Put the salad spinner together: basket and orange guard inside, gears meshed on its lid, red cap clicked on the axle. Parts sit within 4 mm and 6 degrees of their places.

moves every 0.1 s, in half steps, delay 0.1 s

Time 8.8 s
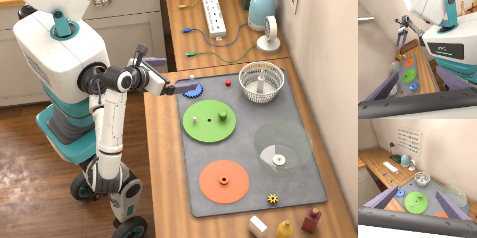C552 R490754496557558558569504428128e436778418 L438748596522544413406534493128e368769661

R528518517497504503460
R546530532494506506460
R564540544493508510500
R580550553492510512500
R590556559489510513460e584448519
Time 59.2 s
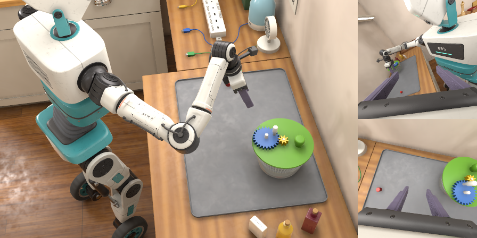C552 R547810517534594506519500402053e493777452 L438748596522545413406534493128e368769661

R474540593502476501500
R472540592502478501500
R472538592501478498500
R474540593500476500500
R475542589500476500500
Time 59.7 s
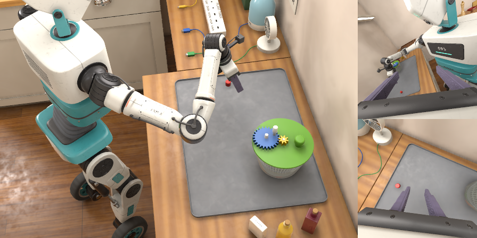C552 R539821543532594513540500408050e499787468 L438748596522545413406534493128e368769661

R478542581502478501500
R482540563502484501500
R490534539
R494524517
hold
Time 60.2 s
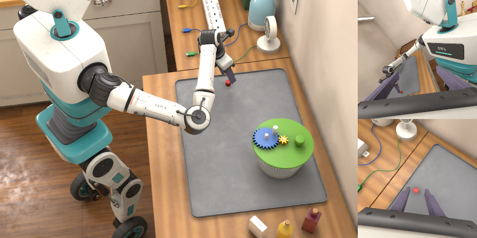C552 R534832562528594518554500416050e501794481 L438748596522545413406534493128e368769661

hold
hold
R500510500500498500488
R500520500
R501530498
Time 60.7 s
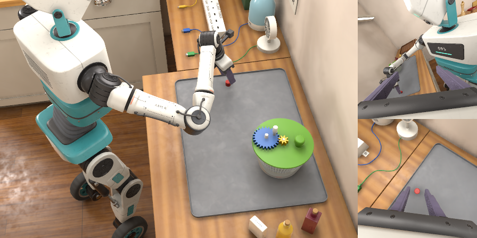C552 R534834563528594519555500416050e501795480 L438748596522544413406534493128e368769661

R501532498
R501528498
R500518500
R500510500
hold
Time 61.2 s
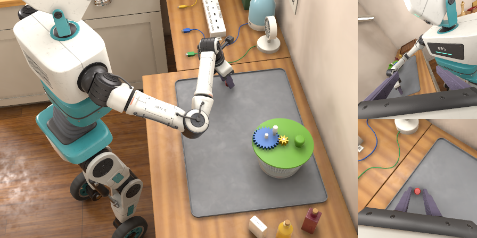C552 R534841562528594519555500416038e500797479 L438748596522544413406534493128e368769661

hold
R500500500500500500462
hold
hold
hold
hold
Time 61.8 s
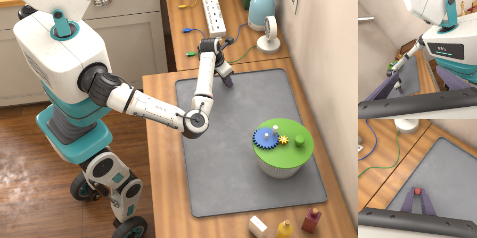C552 R534841562528594519555500416021e499797479 L438748596522544413406534493128e368769661

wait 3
R501484498
R502466492500502500500
R506450475500508500500
R513442454500514500500
R518446432500518500500
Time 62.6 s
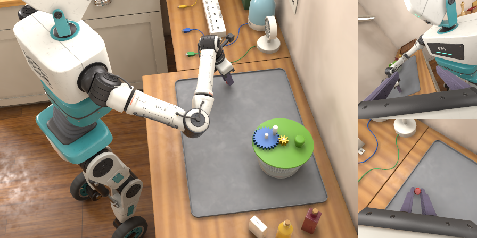C552 R535835560529594518552500415021e500795478 L438748597522544413406534493128e368769661

R523454415500520500500
R526462407499520502500
R526466406499520502500
R526468406498520499500
R526466406498518499500
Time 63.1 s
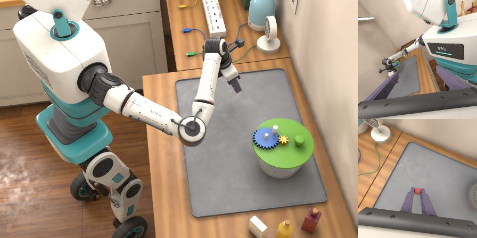C552 R541822537532594513536501407021e497786462 L438748596522544413406534493128e368769661

R526466406499518502500
R528466406499520502500
R528468406498520499500
R526468406498520499500
R526466406500520500500
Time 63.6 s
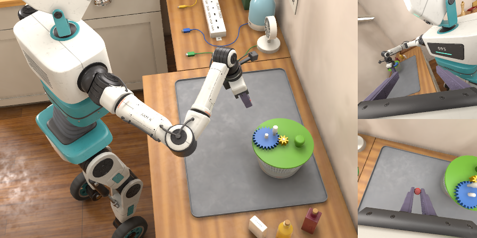C552 R549813511534594506518500402021e489774446 L438748596522544413406534493128e368769661

R526466406500520500500
R526466406500520500500
R526468407498520499500
R524474413498518499500
R522484425498514499500
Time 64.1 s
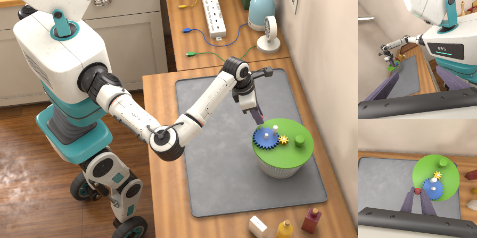C552 R556804485534594500499500400021e480763436 L438748596522544413406534493128e368769661

R515498448500508500500
R507510471500504500500
hold
R501502498
hold
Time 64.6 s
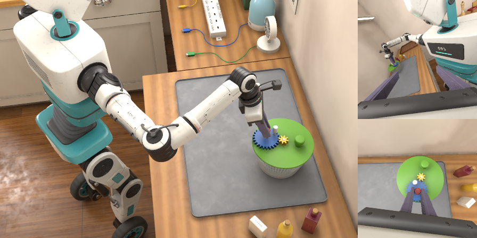C552 R559803473534594497492500400021e476758434 L438748596522544413406534493128e368769661

hold
R500504500
R500508500
R500512500
R500514500
R500514500
